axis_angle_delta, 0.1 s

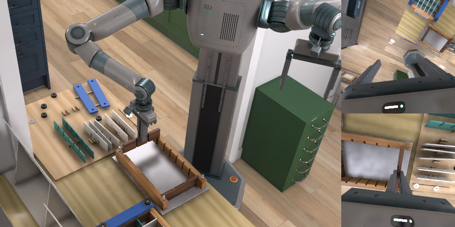R 478 -206 967, 0 0 -100, -59 -80 0, 11. L 576 359 1454, 0 0 -100, 0 -100 0, 128. Base. Camera 1837 225 2320, -74 -17 -65, -28 96 7

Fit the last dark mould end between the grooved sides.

right position: -0.1 0.0 -0.2; rotation: -0.68 0.73 0.01 0.5; gripper: 0.0
left position: 0.0 0.0 0.0; rotation: -0.12 0.99 0.04 0.1
base: 0.0 0.0 0.0
